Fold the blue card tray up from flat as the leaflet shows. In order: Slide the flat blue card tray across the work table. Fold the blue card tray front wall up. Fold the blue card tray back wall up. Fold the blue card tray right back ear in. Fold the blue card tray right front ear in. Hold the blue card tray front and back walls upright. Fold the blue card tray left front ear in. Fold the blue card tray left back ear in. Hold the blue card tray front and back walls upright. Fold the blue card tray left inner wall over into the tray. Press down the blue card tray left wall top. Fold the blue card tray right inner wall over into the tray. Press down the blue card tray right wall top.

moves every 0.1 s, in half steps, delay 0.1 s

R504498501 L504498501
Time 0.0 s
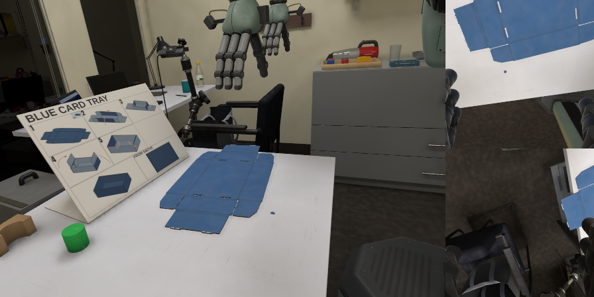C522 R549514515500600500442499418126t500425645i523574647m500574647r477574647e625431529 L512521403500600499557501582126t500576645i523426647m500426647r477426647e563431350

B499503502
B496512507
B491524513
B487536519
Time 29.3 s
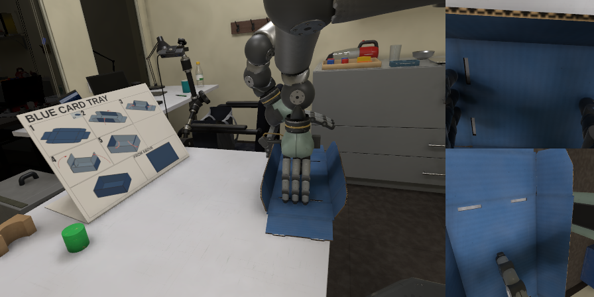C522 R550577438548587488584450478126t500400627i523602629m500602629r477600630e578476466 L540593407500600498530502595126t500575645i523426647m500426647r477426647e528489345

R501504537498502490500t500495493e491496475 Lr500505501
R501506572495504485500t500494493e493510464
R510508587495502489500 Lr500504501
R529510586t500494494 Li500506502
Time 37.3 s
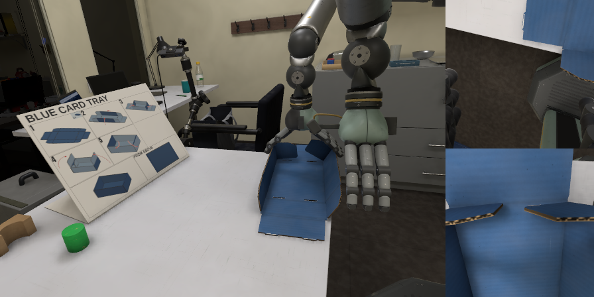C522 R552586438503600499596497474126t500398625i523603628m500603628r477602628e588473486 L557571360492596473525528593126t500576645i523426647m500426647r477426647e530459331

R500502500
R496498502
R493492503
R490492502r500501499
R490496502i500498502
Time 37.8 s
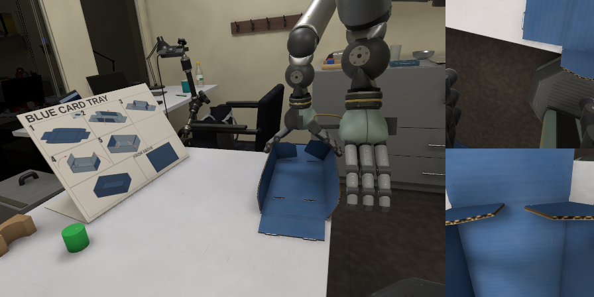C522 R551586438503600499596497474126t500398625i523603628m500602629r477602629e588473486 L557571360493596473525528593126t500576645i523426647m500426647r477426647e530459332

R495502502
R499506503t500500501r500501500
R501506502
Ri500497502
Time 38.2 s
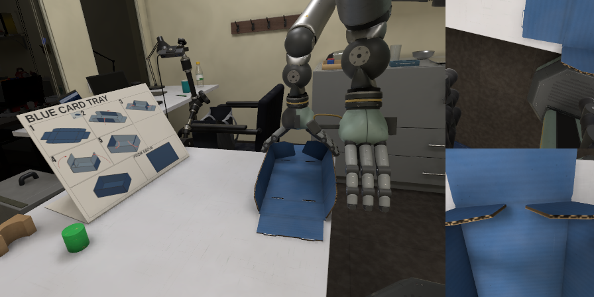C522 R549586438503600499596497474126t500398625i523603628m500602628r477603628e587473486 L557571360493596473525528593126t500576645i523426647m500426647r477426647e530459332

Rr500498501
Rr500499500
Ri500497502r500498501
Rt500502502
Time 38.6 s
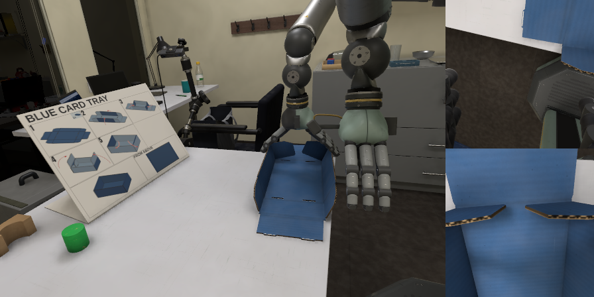C522 R549586438503600499596497474126t500397624i523602629m500602628r477603628e587473486 L557571360493596473525528593126t500576645i523426647m500426647r477426647e530459332

Rr500499500 L495526498498502501500
Rt500503502 L481574496498504501500
L459580501500504500500
Ri500499500r500502498 L434540509e496522486
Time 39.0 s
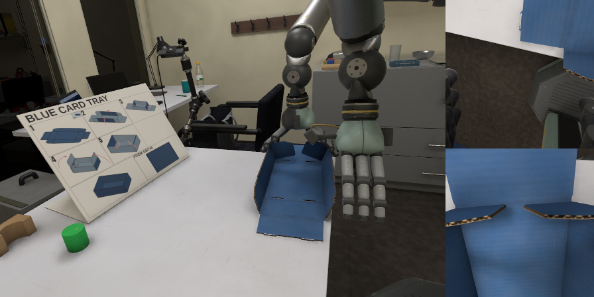C522 R549586438503600500596497474126t500397625i523601630m500602629r477600630e587473486 L554581359492596472527530592126t500576645i523426647m500426647r477426647e528468333

Ri500501500r500503498 L428502525e502490495
R504502500i500502499r500504497 L437486545
Ri500502499r500502499 L465482564
Rt500501501 L498482575
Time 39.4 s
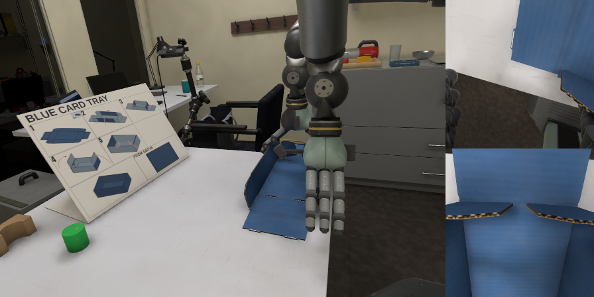C522 R549586438502600500596498473126t500398625i523602629m500602629r477602629e587473486 L541583364492596472527529592126t500575645i523426647m500426647r477426647e529466333

L531490569t500501499
Ri500500499 L558506557
L556512537
Rt500501500i500501499m500501499 L528506514
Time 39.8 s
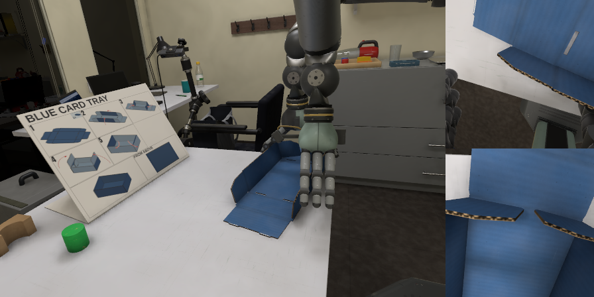C522 R549586439502600500596498473126t500398625i523602629m500602629r477602629e587473486 L545581379492596472527529592126t500575645i523426647m500426647r477426647e530467347

hold
hold
L474490496
Rt500499500 L430472494
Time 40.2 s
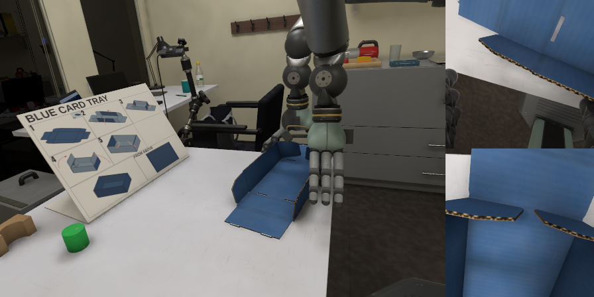C522 R549586439502600500596498474126t500399625i523602629m500602629r477602629e587473486 L549582381492596472527529592126t500576645i523426647m500426647r477426647e530469351

L402456491e502462460
Rt500499500m500502499 L400448492
Rm500501500 L400452492
L396464492t500500501
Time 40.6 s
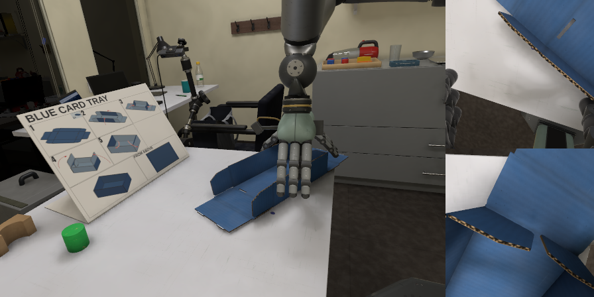C522 R549586439502600500596498473126t500397624i523602629m500603628r477602629e587473486 L530574379492596472527529592126t500576645i523426647m500426647r477426647e530461342

Rm500499501 L391480487
Rm500499500 L389498481t500499500
L418534482t500499500
L472582486
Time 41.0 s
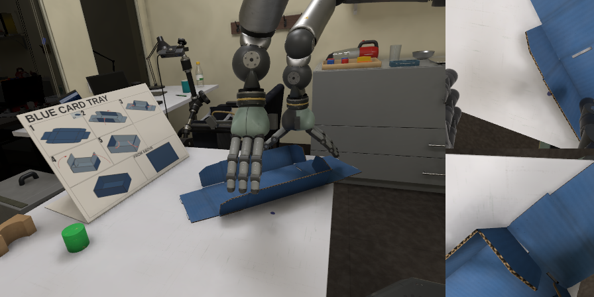C522 R549587439502600500596498473126t500397625i523602629m500602629r477602629e587473486 L505570376492596472527529592126t500576645i523426647m500426647r477426647e530460339

L521586482
L559544474e496516486
L578506483
L582492507
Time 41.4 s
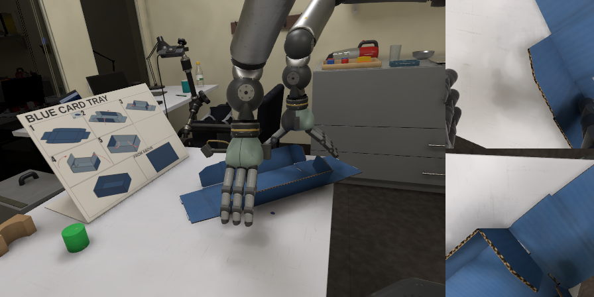C522 R549587439502600500596498474126t500397625i523602629m500602629r477602629e587473486 L507584372492596472527529592126t500576645i523426647m500426647r477426647e528468338

L568490535
L545490561
L515492574
L486500576
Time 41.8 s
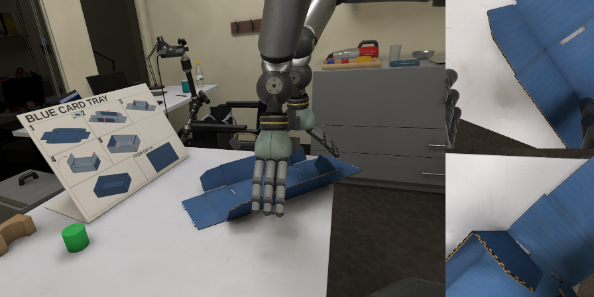C522 R549586438502600500596498474126t500397625i523602629m500602629r477602629e587473486 L520582378491596472527529592126t500576645i523426647m500426647r477426647e529467343

L479504557
L490500526
L499498503
hold
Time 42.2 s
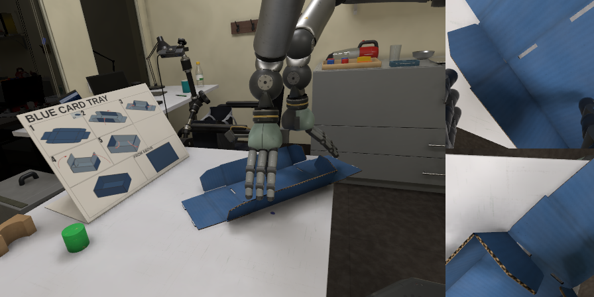C522 R549587439502600499596498474126t500397625i523602629m500602629r477602629e587473486 L517583391492596472527529592126t500576645i523426647m500426647r477426647e530469353

R502496499 L519490483504500498500t500498500i500501500m500501500r500501500
R500494500 L549476458508500499500t500495502i500502501m500503501r500503501
R498492501 L561456445516500497500t500499500i500501500m500501500r500501500
R497492499 L545440449525500493500t500497500i500504500m500504500r500504500
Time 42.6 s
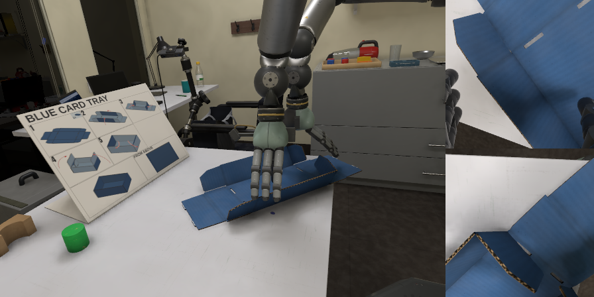C522 R549586439502600499596498474126t500397625i523602629m500602629r477602629e587473486 L522580386492596475527526593126t500574645i523427647m500427647r477427647e529467346

R497494499 L527448466523500492500t500497499
L511474486t500497501i500501500m500501500r500501500
Lt500486504i500506502m500506502r500506502
Lt500500499i500501499m500501499r500501499
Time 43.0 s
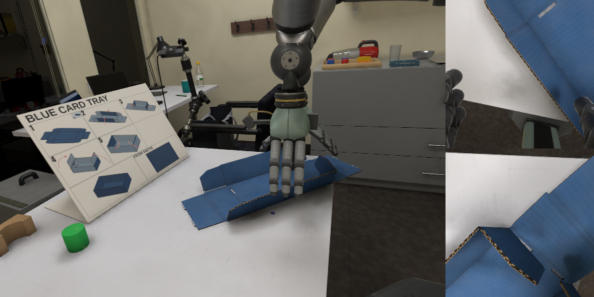C522 R548585438502600500596498474126t500397625i523602629m500602629r477602629e587472486 L529571379496599489528512595122t500570646i523431647m500431647r477431647e530461326

Lt500495501i500503501m500503501r500503501
Lt500490501i500505501m500505501r500505501
Lt500504498i500498499m500498499r500498499
R504496498
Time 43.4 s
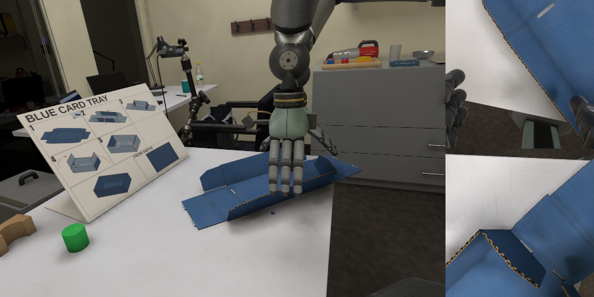C522 R548585439502600500596498474126t500397625i523602629m500602629r477602629e587472486 L529571379496599488528512595108t500562648i523436648m500435648r477436648e530461326

hold
hold
L502498499
hold
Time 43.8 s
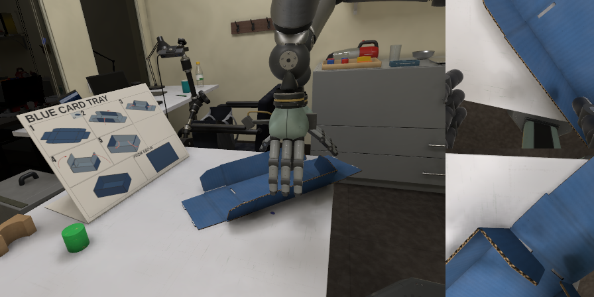C522 R548585439502600500596498474126t500397625i523602629m500602629r477602629e587472486 L529571379496599488528512595120t500569645i523432647m500432647r477432647e530461326

R502494499t500502502i500498501m500498501r500498501 L501498497500502500500
R502464499t500506505i500494504m500494504r500494504 L491496495498508501500e502492505
R502438499t500509508i500491505m500491505r500491505 L481494491497512503500
R498452490500512500500t500511510i500489507m500489507r500489507 L477492488495516504500
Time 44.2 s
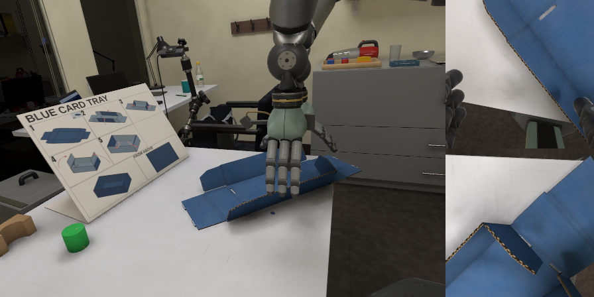C522 R548580438502600500596498474126t500400627i523598631m500597632r477598631e588470486 L527571379496599488532513594120t500569645i523432646m500431647r477432646e530460326

R493482479500524500500t500512510i500489508m500489508r500489508 L476492486495516502500
R489496474500526500500t500512509i500488508m500489508r500489507 L475494487495516502500
R487498475500528500500t500513508i500489507m500489507r500490506 L473494488495516504500
R488498477500528500500t500512508i500489507m500488507r500490506e487506480 L475492487495516504500
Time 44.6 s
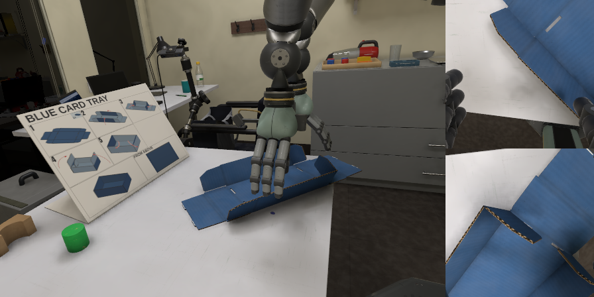C522 R546576434502600499591498458126t500413638i523585640m500585641r477585640e588468485 L521570376492598485543518589120t500569645i523432646m500431647r477432646e531458326

R489496474500528500500t500513506i500489505m500488505r500489506 L476490486495516504500
R489496476501528502500t500512504i500488503m500488503r500488504 L477492488495516504500
R489496476501528502500t500512501i500488501m500489501r500488502 L477494488495516502500
R489496476500528500500t500505500i500490500m500490500r500490500 L475494487493516503500
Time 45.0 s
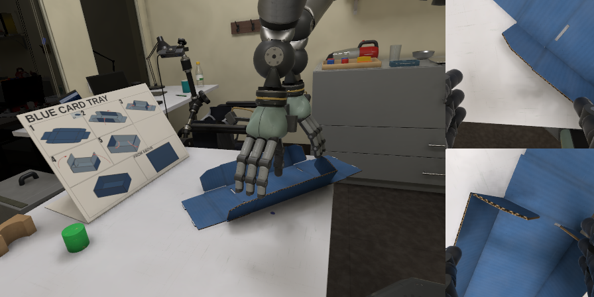C522 R543575429502600499580498439125t500427645i523570646m500570646r477572646e585470480 L515568373487598482553522582120t500569645i523432646m500431647r477432646e531457326

R489498474500528500500t500501500i500494500m500495500r500491500 L475492487493516505500
R488498477501528502500t500499500i500494500m500495500r500495500 L477492488495516504500
R489496476501528502500t500504500i500495500m500495500r500494500 L476492486495516504500
R491496475500528500500t500508500r500496500 L476494486495514504500
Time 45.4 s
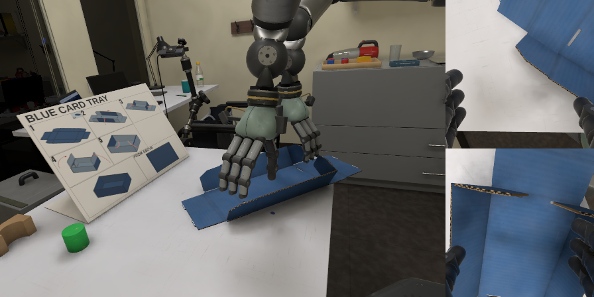C522 R540575423501600499564498423114t500430645i523561646m500561647r477562646e582472476 L509567370483596480562527574120t500569645i523432646m500431647r477432646e532455326

R489496476500528500500t500506500m500499500r500499500 L476496485496512502500
R489496476501526502500t500507502i500495501m500495501r500495501 L472500477498508501500
R490498478501526502500t500499499i500499500m500499500r500499500 L469504470
R496512486500516500500t500502499 L469506465e497524469
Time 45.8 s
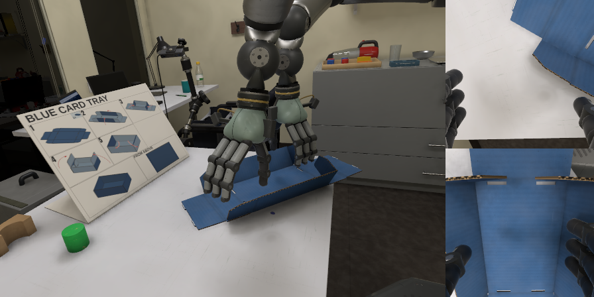C522 R537574418501600499547499412102t500437646i523557647m500557647r477557647e580474471 L503567365480596479567529568120t500569645i523432646m500431647r477432646e532455323

R500524496t500503500i500499500m500499500r500499500 L469506465e497526469
R501530502t500511501i500496501m500496501r500495501 L470506467e498520477
R502530504t500502500i500501500m500501500r500501500 L471504469e499520478
R503530501 L485502480e499514487
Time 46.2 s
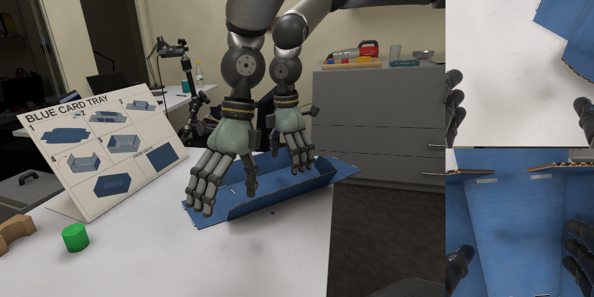C522 R536580417501600499543499410095t500442646i523555647m500555647r477555647e579478469 L496569357480596479567529568120t500569645i523432646m500431647r477432646e532459316

R504528498 L498500495e497510499
R504528500 Le498502505
R503530503
R501528502
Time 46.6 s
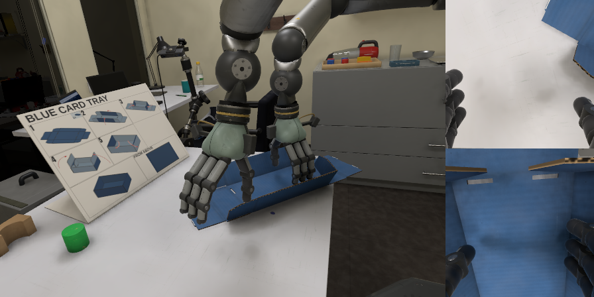C522 R537587417501600499543498410099t500441645i523558646m500558647r477558647e579482468 L494569355480596479567529568120t500569645i523432646m500431647r477431646e532461314

R503526501
R503520501
R503518501
R503514501
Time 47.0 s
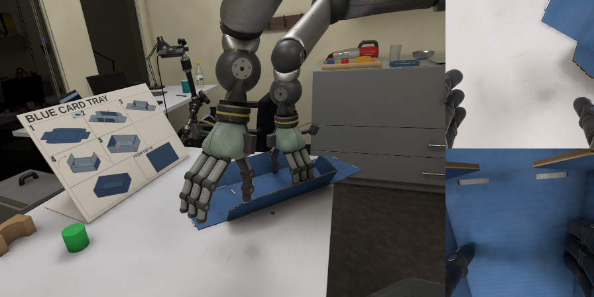C522 R536592417501600499543499410099t500441645i523558646m500558647r477558647e578486467 L494569356480596479567529568120t500569645i523432646m500431647r477431646e532460314

R503518501498500501500
R503520501
hold
hold
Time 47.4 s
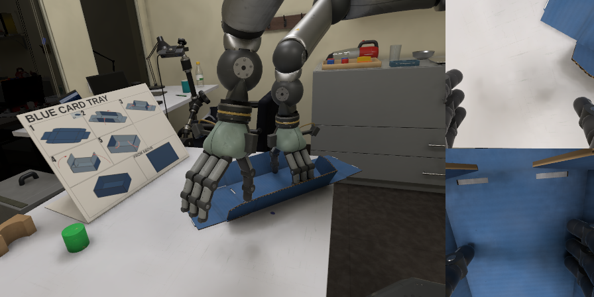C522 R536592417500600499543499410100t500440645i523558646m500558646r477558646e579486467 L495569356480596479567529568120t500569645i523432646m500431647r477431646e532460314

Rm500501500
hold
L499498503
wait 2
Ri500501501
hold
Rm500501501 L499508503
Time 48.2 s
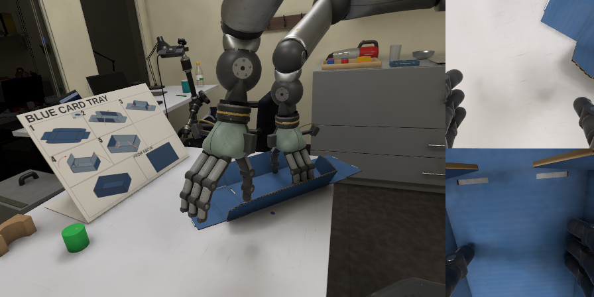C522 R536592417500600499543499410100t500440645i523558646m500558646r477558646e578486467 L494569356480596479567529568120t500569645i523432646m500431647r477431646e532461315

Rr500500501 L499558507e486552508
L496602515e479592516
L479580538e480582539
Re497504493 L464524566501500502500
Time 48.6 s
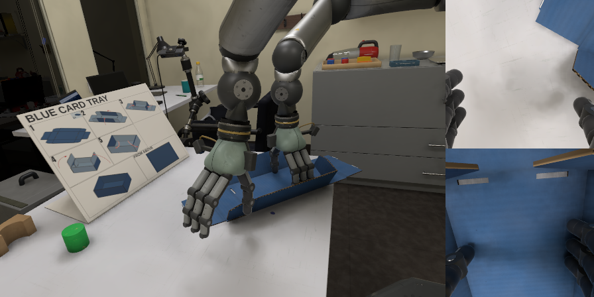C522 R536592417500600499543499410100t500441645i523558647m500558647r477558647e578486467 L494581357480596479567529568120t500569645i523432646m500431647r477431646e529471317

Rt500499500 L477490582
L502480584
L537478564t500501500e500482550
Ri500501500 L565480539
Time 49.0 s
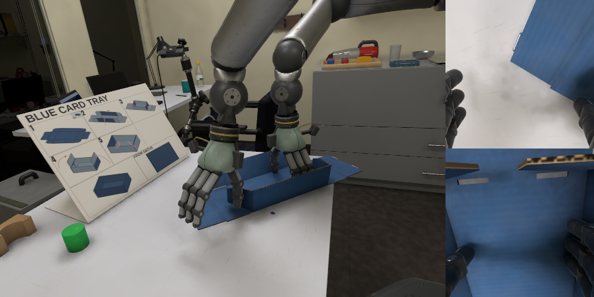C522 R536592417500600499543499409100t500441645i523558647m500558647r477558647e578485467 L489582373479596479567529568120t500569645i523432646m500431647r477431646e527475331

L582494507
Rt500499501m500500499 L578510483t500502500
L547512483
Ri500500499 L515504494
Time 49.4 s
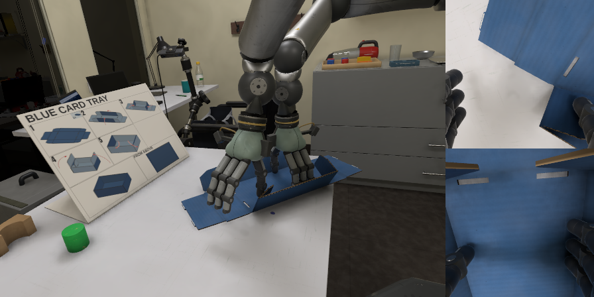C522 R536592417500600499543499410100t500440645i523558647m500558647r477558647e578485467 L505581376479596479567530568120t500570645i523432646m500431647r477431646e528473331

Ri500501499r500500499 Lt500501499
L494498507
L467486539
L438468571
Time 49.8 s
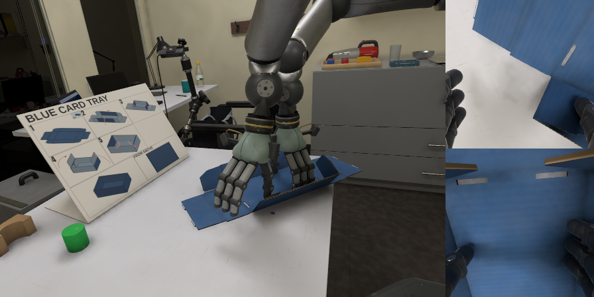C522 R536592417500600499543499409101t500440645i523558646m500558646r477558646e578485467 L506582376479596479567529568122t500571645i523432646m500431647r477431646e528473331

Rm500500501r500501501 L426448581t500499500
L425438577503500503500
Ri500501501 L415454579508500503500
L408480583511500504500
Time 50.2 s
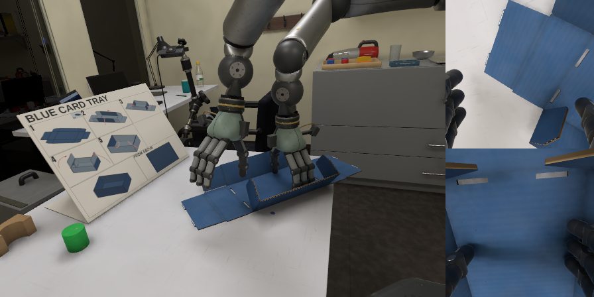C522 R536592417500600499542499409101t500440645i523558646m500558646r477558646e578485466 L491572392479596480567529569121t500571644i523432646m500431647r477431646e529470345

L416504577509500505500
Ri500499500 L428516569507500506500e527540595
L445534553506500504500e531550589
L469572525e522568556
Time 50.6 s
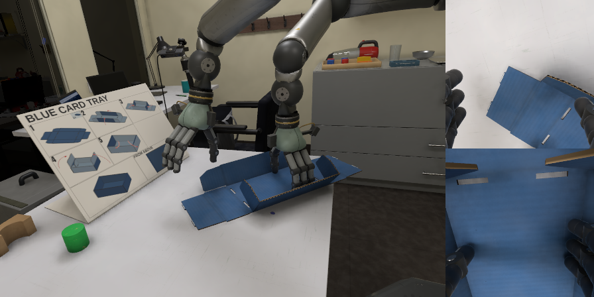C522 R536592417500600499542499409101t500440645i523559647m500558647r477558647e578485467 L472570408477596486566526571121t500570644i523432646m500431647r477431646e533476365

L493594490e507566510
L511558447498500501500e478516451
Rt500499500m500499501 L527512422496500500500
L549488428492502497500
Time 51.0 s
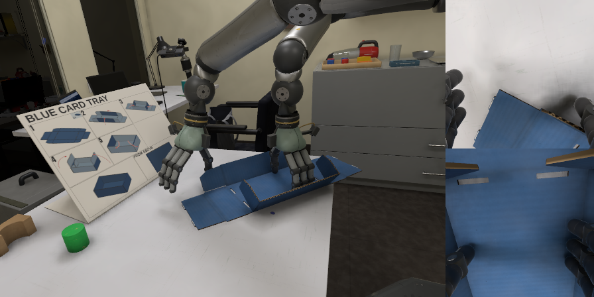C522 R536592417500600499543499409101t500441645i523558646m500559646r477558647e578485467 L470584405476596486566526571121t500570644i523432646m500431647r477431646e532483363

L563478455489502496500t500500501
L573474496489500496500
L572480534491500495500e511478530
L558500562
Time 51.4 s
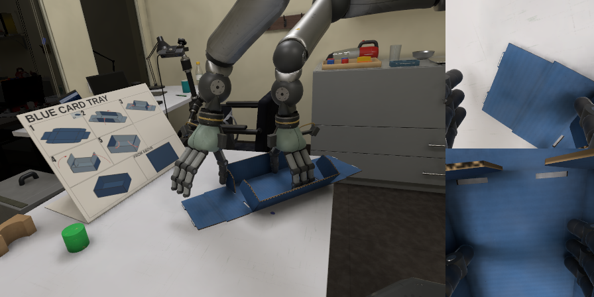C522 R536592417500600499543499409101t500440645i523558646m500558647r477558647e578485467 L482581398478596481566529569121t500570645i523432646m500431647r477431646e530477356

L539514568
L519514542
L504504514t500501499
Lt500502499
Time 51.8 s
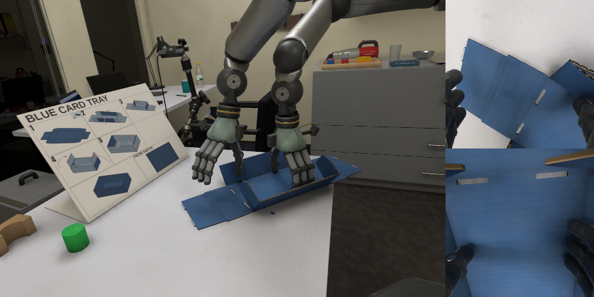C522 R536592417500600499542499409101t500440645i523558646m500558647r477558647e578485467 L491582409479596479567530568120t500569646i523432646m500431647r477431646e534478367

L502496486502500499500t500500499i500503500m500503500r500503500
Rt500501500m500499500 L509484446504500498500t500499500i500502500m500502500r500502500
Rt500501500 L516464417507500495500t500491502i500505501m500505501r500505501
Rt500500501 L520438421509500491500t500481503i500509502m500509502r500509502
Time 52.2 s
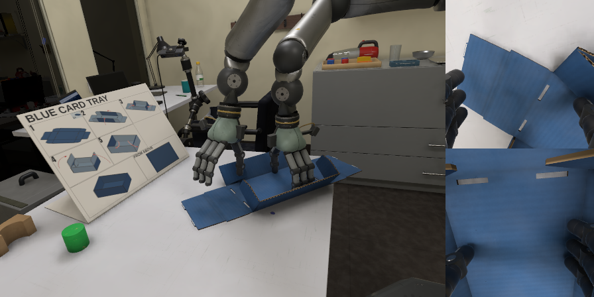C522 R536592417500600499542499409101t500440645i523558646m500559647r477558647e578485467 L492580404480596480567528568117t500569645i523434647m500434647r477434647e532476360

Rt500500501 L521430445509500491500t500472503i500514503m500514503r500514503
L513458475504500494500t500506498i500498499m500498499r500498499
Lt500511497i500496498m500496498r500496498
Lt500507499i500498499m500498499r500498499
